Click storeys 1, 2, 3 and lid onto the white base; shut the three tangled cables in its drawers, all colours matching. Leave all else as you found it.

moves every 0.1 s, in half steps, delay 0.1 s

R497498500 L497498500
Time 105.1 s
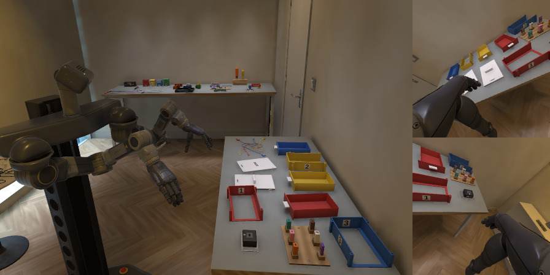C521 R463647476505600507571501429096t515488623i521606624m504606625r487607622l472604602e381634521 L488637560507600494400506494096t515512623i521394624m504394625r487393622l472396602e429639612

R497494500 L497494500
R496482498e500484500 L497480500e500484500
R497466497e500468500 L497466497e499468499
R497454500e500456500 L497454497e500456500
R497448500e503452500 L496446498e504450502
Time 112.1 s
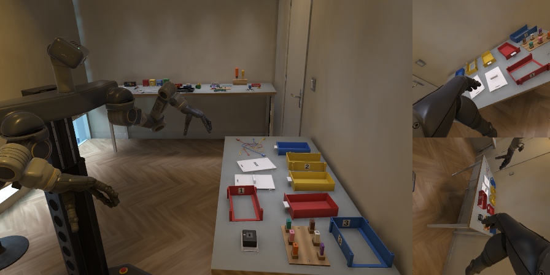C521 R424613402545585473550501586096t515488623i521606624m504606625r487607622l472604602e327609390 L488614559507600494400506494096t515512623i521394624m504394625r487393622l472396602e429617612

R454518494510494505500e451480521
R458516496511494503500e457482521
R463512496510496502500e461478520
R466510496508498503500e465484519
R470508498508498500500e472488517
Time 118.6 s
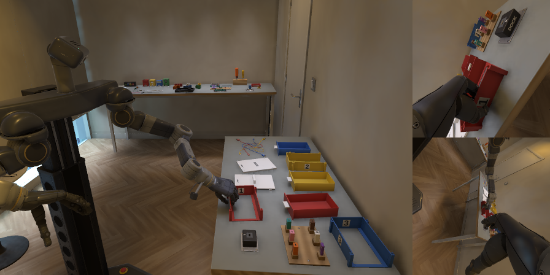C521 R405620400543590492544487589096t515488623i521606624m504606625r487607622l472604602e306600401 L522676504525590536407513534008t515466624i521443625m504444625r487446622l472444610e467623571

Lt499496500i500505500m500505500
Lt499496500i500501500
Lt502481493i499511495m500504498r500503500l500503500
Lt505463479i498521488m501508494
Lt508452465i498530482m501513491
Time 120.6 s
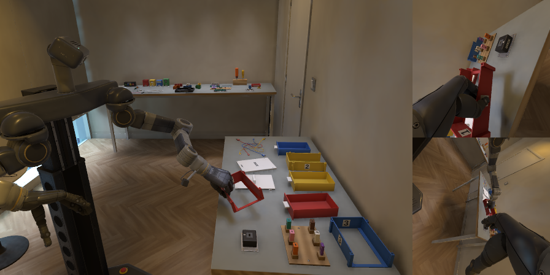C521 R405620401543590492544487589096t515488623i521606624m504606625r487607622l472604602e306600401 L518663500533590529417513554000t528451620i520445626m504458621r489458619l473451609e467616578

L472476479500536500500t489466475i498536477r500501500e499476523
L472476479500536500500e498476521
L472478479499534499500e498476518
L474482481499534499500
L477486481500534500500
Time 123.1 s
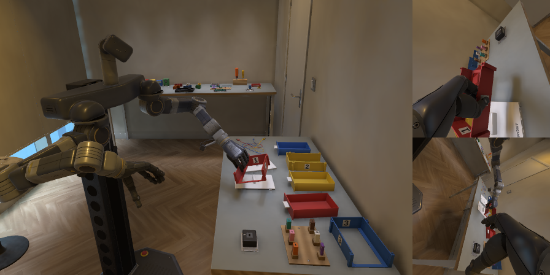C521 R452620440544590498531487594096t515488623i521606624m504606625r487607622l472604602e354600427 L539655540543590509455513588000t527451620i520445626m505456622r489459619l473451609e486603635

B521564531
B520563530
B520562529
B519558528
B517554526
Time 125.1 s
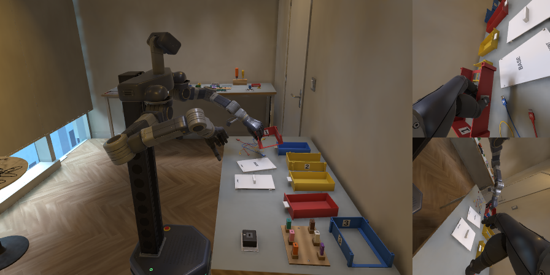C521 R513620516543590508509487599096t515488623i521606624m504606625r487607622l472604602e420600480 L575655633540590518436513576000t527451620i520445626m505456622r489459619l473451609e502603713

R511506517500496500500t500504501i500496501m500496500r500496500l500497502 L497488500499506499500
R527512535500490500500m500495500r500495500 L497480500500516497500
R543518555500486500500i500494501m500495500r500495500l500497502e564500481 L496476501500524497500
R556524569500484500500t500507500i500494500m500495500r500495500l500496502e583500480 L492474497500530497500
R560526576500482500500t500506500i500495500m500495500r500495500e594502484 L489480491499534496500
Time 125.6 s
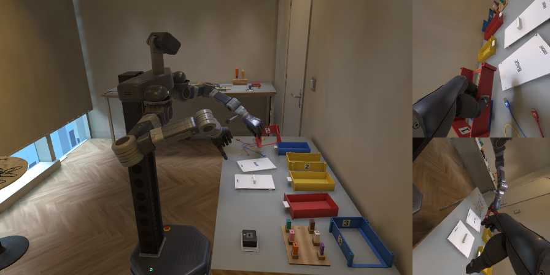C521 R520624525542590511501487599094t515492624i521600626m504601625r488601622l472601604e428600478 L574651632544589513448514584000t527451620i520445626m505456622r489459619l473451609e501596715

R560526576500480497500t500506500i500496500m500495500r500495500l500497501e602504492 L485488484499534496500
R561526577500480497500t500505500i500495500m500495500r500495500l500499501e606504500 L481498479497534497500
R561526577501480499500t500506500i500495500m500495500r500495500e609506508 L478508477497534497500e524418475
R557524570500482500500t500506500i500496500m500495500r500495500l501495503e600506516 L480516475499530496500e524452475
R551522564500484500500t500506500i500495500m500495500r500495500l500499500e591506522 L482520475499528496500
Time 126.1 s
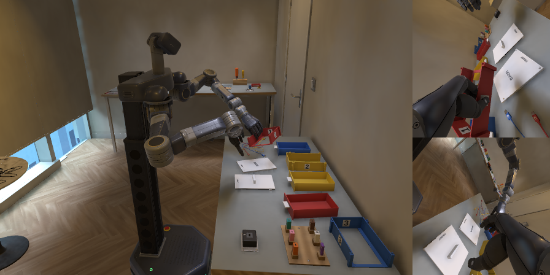C521 R536631544539590519483487598077t515501624i521592625m504594625r488594622l472598606e457601476 L571650627548588498475516596000t527451620i520445626m505456622r489459619l473451609e504576714

R550522565500484497500t500506500i500495500m500495500r500495500l500497501e590506529 L478526474500530497500
R557524573500482497500t500505500i500495500m500495500r500495500l500494502e598508540 L473528468499534496500
R561526577500480500500t500505500i500495500m500495500r500495500l500494501e599510550 L476530471499534496500
R562526576500480500500t500505500i500495500m500495500r500495500l500496500e597508560 L480532475499532496500
R562526576500480497500t500505500i500495500m500495500r500495500e592502567 L484536480499524496500
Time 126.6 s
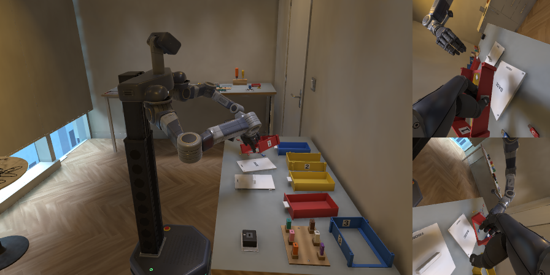C521 R554639566535590526465487593060t515510624i521584625m504586625r488586622l473585610e484603486 L565658618547586481508517598000t527451620i520445626m505456622r489459619l473451609e502596715

R560526576500480497500t500504500i500495500m500495500r500495500l499502499e586504575 L486540483500514497500
R551530564501484499500t500504500i500495500m500495500r500495500l499503498e571508573 L490540490
R538536549501488499500t500504500i500495500m500495500r500495500l499503498 L493536496
R523540531499492499500t500504500i500495500m500495500r500495500l499504498 L496526498
R509536513t500504500i500495500m500495500r500495500l499508498
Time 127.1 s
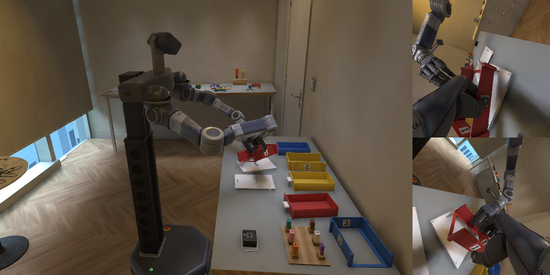C521 R569648584531590531451487586046t515516624i521577625m504578625r488578622l474583611e504605505 L563669615547585477517517597000t527451620i520445626m505456622r489459619l473451609e501609712

R500524503501500499500t500503500i500495500m500495500r500495500 L499500499
R497510500t500504500i500495500m500495500r500495500 L499498499
R497502497i500495500m500495500r500495500
Rt500504500i500495500m500495500r500495500
Rt500503500i500495500m500495500r500495500
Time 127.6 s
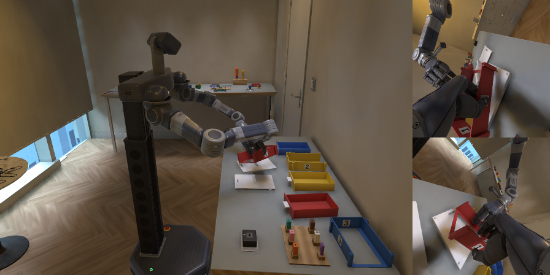C521 R570653585531590531450487586033t515521624i521569625m504570625r488570622l472590609e505608508 L563670615547585477517517597000t527451620i520445626m505456622r489459619l473451609e500611711

Rt500503500i500495500m500495500r500495500
Rt500503500i500495500m500495500r500495500
Rt500504500i500494500m500495500r500495500
Ri500499500m500495500r500495500
Rt500504500m500495500r500495500 L496498498
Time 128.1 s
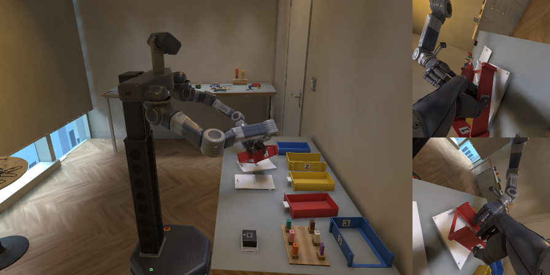C521 R570653585531590532450487586022t515526624i521563626m504563625r488563622l472590609e505608508 L563670615547585477517517597000t527451620i520445626m505456622r489459619l473451609e501611711

Rt500504500i500501499m500495500r500495500
Rt499504500m500495500r500495500
Rt499504500m500495500r500495500
Rt500504500m500495500r500495500
Rt500504500m500495500r500495500
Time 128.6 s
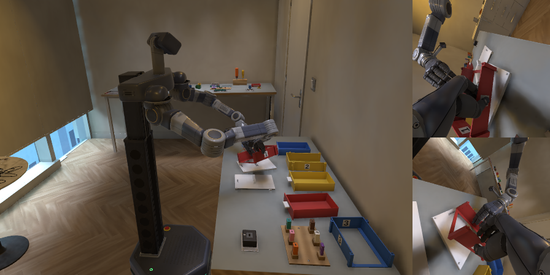C521 R570653585531590531450487586013t515532624i521564625m504555626r488555622l472590609e505608508 L563670615547585477517517597000t527451620i520445626m505456622r489459619l473451609e501610711

Rt500504500 L499498499
Rt500504500
Rt500504500
Rt500504500
Rt500504500
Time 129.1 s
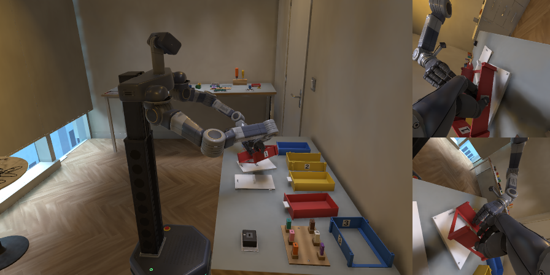C521 R570653585531590531450487586006t515537624i521564625m504551626r488551622l472590609e505608508 L563670614547585477517517597000t527451620i520445626m505456622r489459619l473451609e501611711

Rt500504500
Rt500504500m500499500r500501500 L499498499503504500500
Rt501515494i500491498m500495498r499500500l500499500 L499496499504508502500
Rt504532482i499481493m500490494l500498501 L500494497508514503500
Rt507542470i499474489m501485492r500499500l500497501 L502494496514520506500
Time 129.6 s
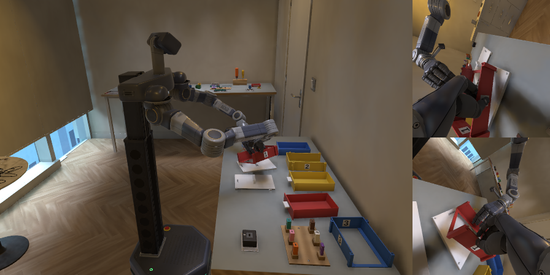C521 R570653585531590531450487586000t516544624i521563625m504550626r488551622l472590609e505608508 L563670614546586477519516597000t527451620i520445626m505456622r489459619l473451609e502610711

Rt504529481i499481492m501491495 L503492494517524506500
Rt503517489i500485494m501498498l501499500 L504492496517524506500
Rt502508494i500489496m500503501r500501500l501501500 L504492496517524506500
Rt501500499i500494499m500505503 L503492494517526506500e545470463
Rt500492502i500499500m500506504 L503492494517524506500e542468463
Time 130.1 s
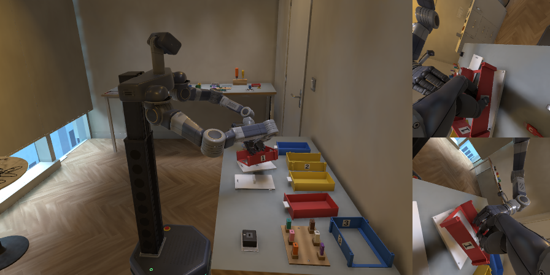C521 R570653585531590531450487586000t516556618i522561625m505542620r488550622l472588610e505608508 L564669614535592482540503592000t527451620i520445626m505456622r489459619l473451609e512605704

Rt498488504i500501501m499507504l500501500 L502494496515522505500e535478464
Rt498489503 L502494496513516505500
L500496497508510503500
Rt498491503i500496501m500504502l500496500 L499498499504506502500
Rt498492503i500495501l500496500
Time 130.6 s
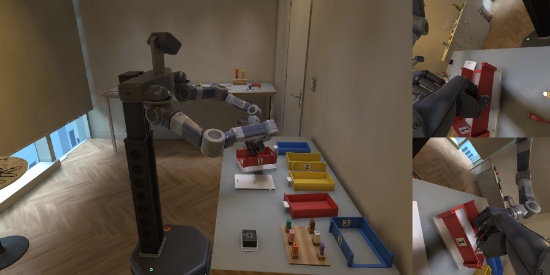C521 R570653585531590531450487586000t516545621i521562626m504547624r488551622l472590609e505608508 L565667613528595488556494582000t527451620i520445626m505456622r489459619l473451609e520599696

Rt498493502i500493500l500497500
Rt499497501i500492499l500501499 L497498500
Rt500500501l500503498
Ri500496499l500503498
Rt502510496i499491497m500497499l500507498
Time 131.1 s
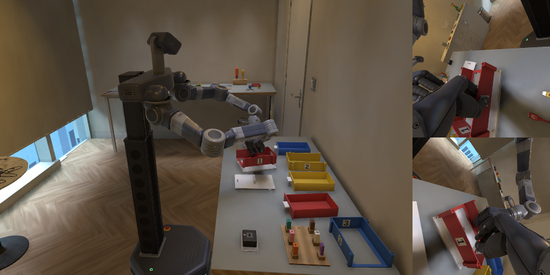C521 R570653585531590531450487586000t514538624i522553626m504550625r488551622l472583611e505608508 L565667613527595488557494582000t527451620i520445626m505456622r489459619l473451609e521598696

R497506497t504530484i498481491m501491495l500506498 L497504500
R497516497t507542471i497474485m501487492l500504499 L499512499
R499522496t506532480i498479489m501491494l500503499 L500514500500500497500
R500522497t505523487i499484492m500493496 L497510500
R499514499t503514492i500489495m499496497l500504499 L497506500500500500500
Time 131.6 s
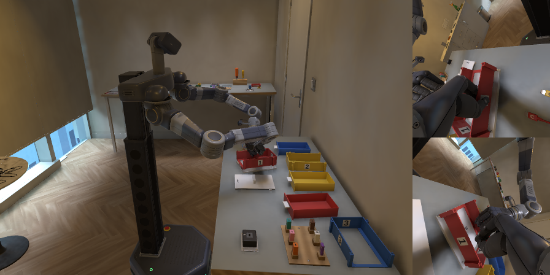C521 R570657584531590531450487586000t514546621i521549625m507549625r488551622l472586610e505609508 L565670613528595489556493582000t527451620i520445626m505456622r489459619l473451609e521600695

Rt501506496i500493497m497498499
Rt500497500i500498500m498500501l500504499
Rt499492501i498503501m499502501
hold
Rt500496501l501501500
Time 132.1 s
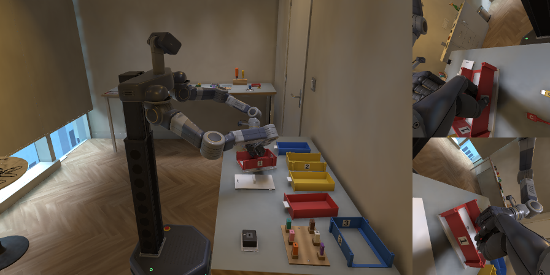C521 R570658584531590531450487586000t514542621i523550625m503549625r488551622l472590609e505611508 L565671613528595489557493582000t527451620i520445626m505456622r489459619l473451609e521600695

Rt502511496i499493497m501497498l501500500
R497506500t505531485i498482491m501490495l501499500
R497514500t508543470i497474484m501486492l500498501e504500504 L497500500
R496518501t507535476i498477486m501489493 L497504500
R499516501499500499500t501489504i503504502m500502501l500496500 L497506500
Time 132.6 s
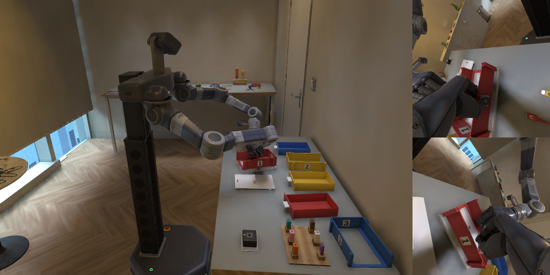C521 R570660584531590531450487586000t512547619i520548624m504550625r488551622l472588609e505611509 L565671613528595489557493582000t527451620i520445626m505456622r489459619l473451609e520601695

R497512500t500490503m497501501l501497500 L499506501
Ri502504502m496501501l501497499 L499504501
R497500500l500497499 L497502500
Rt500497501l500496500
Rt501497501i500499500m500499500l500495500
Rt501498501i499499500l500494500
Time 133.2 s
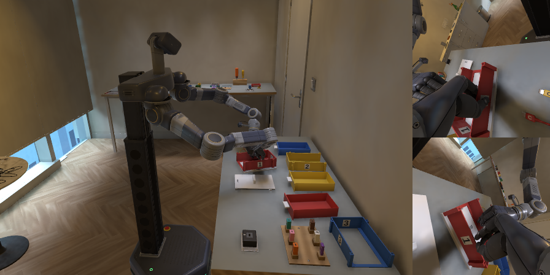C521 R570662584531590531450488586001t513536622i523553626m503552626r488551622l473581609e505612509 L565673613528595489557493582000t527451620i520445626m505456622r489459619l473451609e520602695

Rt501497500i499497499m500498499l500494500
Rt503519492i498486494m501493496l500488500
Rt506537480i497477488m502488493l500482500
R497504500t508543472i497476485m502487492l500480500 L499500499
R497510500t507533480i497482489m500491495 L499502499
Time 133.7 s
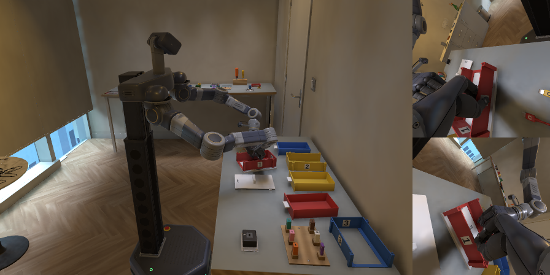C521 R570662584531590531450488586000t513541621i522545624m504547624r488551622l472567609e505612509 L565673613528595489557493582000t527451620i520445626m505456622r489459619l473451609e520602695

R499512499501500501500t505524486i499486492m499493496 L497504500
R500514497t504516491i499491495m499494497 L497506500i497534479
R500514500500500500500t503508495i501496498m496496498 L499506499
R501514501t503500499i503500501m499499500 L499508499
R501514501t502492502i503505503m500501501
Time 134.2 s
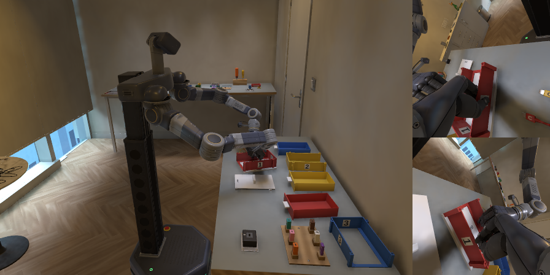C521 R570663584531589532450487586000t511544619i521545623m503550625r488551622l472553609e505613510 L565673613528595489556493582000t527451620i520445626m505456622r489459619l473451609e520602695

Rt501491502i502507503m500502501
Rt501493502
hold
Rt502500500i502507502m500499499
Rt504521491i501496498m501493496
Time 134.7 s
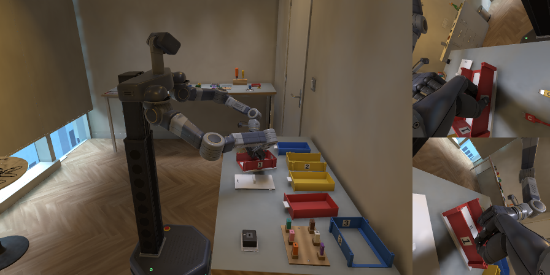C521 R570663585531589532450487586000t512535621i521544623m503551626r488551622l472553609e505613510 L565673613528595488556493582000t527451620i520445626m505456622r489459619l473451609e521602694

Rt507538477i500486491m502488492
R499516496t507540472i498483489m502487492
Rt506528482i500489493m502490494 Lt492467477i498532482
Rt505519488i502493496m502490495 Lt495485493i500515494m500501500
R497494500t504509495i504499501m502490496 L497504500t500501500i500499500m500499500
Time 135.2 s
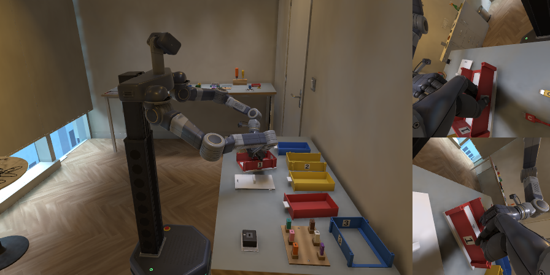C521 R570665584531590532450487586000t510548615i519540620m501552626r488551622l472553609e505613510 L565673613528595488556494582000t528451620i520445626m505456622r489459619l473451609e520602695

R496478498t503502498i505503503m503493497 L497502500t499502500i500498500m500498500r500498500l500498500
R493458496t502495501i505507503m503495498 L497502500t498503500i499497500m500496500r500496500l500496500
R482448478500504500500t500488504i503510504m502498499e487476468 Lt498503500i500497499m500495500r499495500l499495500
R465448459500510500500t500487504i501510503e464478444 L497500500t494513502i500492499m500486502r499487502l499486501
R450452440500516500500t500490504e442486429 L497484500t489525504i500484499m500480503r499476503l499484501
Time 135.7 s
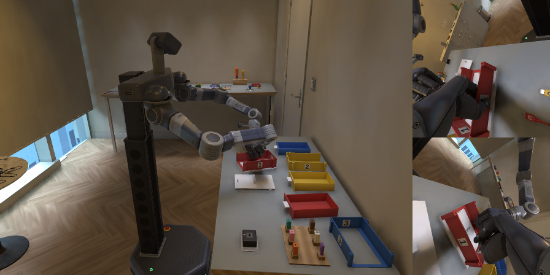C521 R568658582531590531451487586000t511543617i523544624m504551626r488551622l472553609e503610506 L565673613528595488557493582000t528455620i520441626m505453622r489456619l473448609e520602695

R436456428500518500500t502508498i499497499m500496498e425492425 L496462498t489523503m500481503r499481502
R433458423500520500500t505531486i498485492m500491494e415492429 L500446500t492512502i501493500m499488502r500488501l501491500
R433460423500520500500t509544472i497476485m501486491e412488437 L503440503500498500500i501500500r500492500l501493499
R435460424501520501500t507534479i500480488m501489494e410488447 L507452504497490500500i501503500m499498500
R433458425501518501500t507525485i504486493m502490495e404490455 L505474506494478500500i500502500m500499500
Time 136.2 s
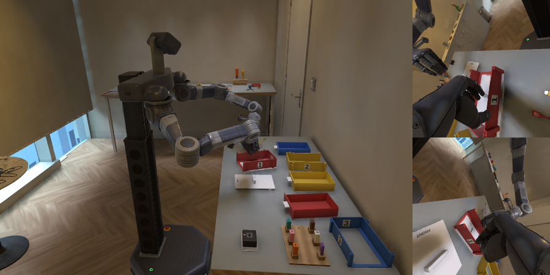C521 R551644561537590524469487594000t509545617i518543622m503550625r488551622l472553609e481607486 L566661613528595489555493583034t516478624i521428625m504430625r487431621l473428609e520597696

R436458426500518500500t506516491i502495498m500489495e404488464 L505486506490470498500t499500500m500499500l500499500
R436460426499520501500t504508495i504501501m500491495e401486472 L507488504490466498500e482494525
R435460424499520501500t504500499i505504502m503494496e400486481 L508490506490466498500e482490522
R435458424500518500500t503493502i506508504m503496498e400486489 L510490507490468498500
R435458424501518501500t501487504i503511505m501497499e402488498 L510490507490466498500
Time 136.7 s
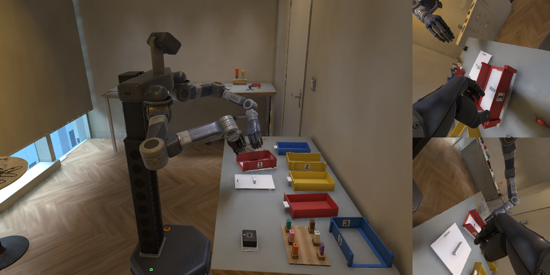C521 R535634541541590518486487598000t510547617i521541622m503552626r488551622l472553609e452603476 L568658614532594490531500595033t515477624i521429625m504429625r487429621l473426609e516594703

R436458426501520501500e408488507 L508490506490466495500
R438460427499520501500t500495502i499502500e413490512 L510492507490466495500
R442464431499518501500t503520492i498488495m501494496e422490516 L510492507490466498500
R452470446500514500500t507539479i497479488m501489493e443488515 L511490506490468498500
R467480462500510500500t508540474i496480488m501487492e461490511 L511490506490468498500
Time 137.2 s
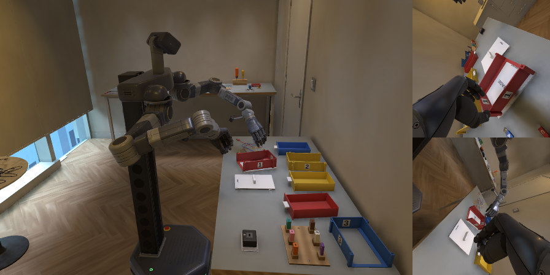C521 R517623520543590510504487599000t512539619i524545624m504549624r488551622l472553609e425601478 L571655616537592493499508600033t515477624i521429625m504429625r487429621l473426609e512588707

R484488480t506529482i498489493m500488493 L510492507492470497500
R495496494t505520488i501493496m499488494 L508492506493474498500e511438482
Rt504511494i502498500m499489495 L506494503494478500500e508456485
R499500501t503504497i504501501m499491496 L501496501493478501500
Rt503497501i504505502m502494497 L506492503490472498500
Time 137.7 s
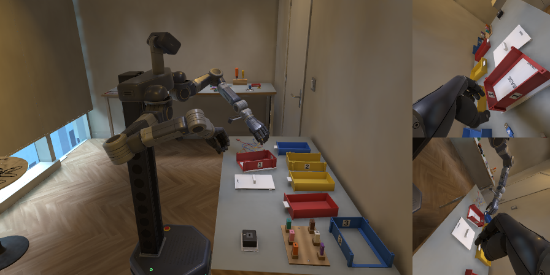C521 R513620514544590508508487599000t510549617i521540622m502553626r488551622l472553609e420599480 L575653617540591497471516594033t515477624i521429625m504429625r487429621l473426609e514573704

Rt501490503i502509503m502496498 L511488509489466497500
Rt501490504i502510504 L514488512489464497500
Rm501498499 L514488509492466497500
L514490506492466497500
Rt502507498i499497499m500497498 L511490506490466498500
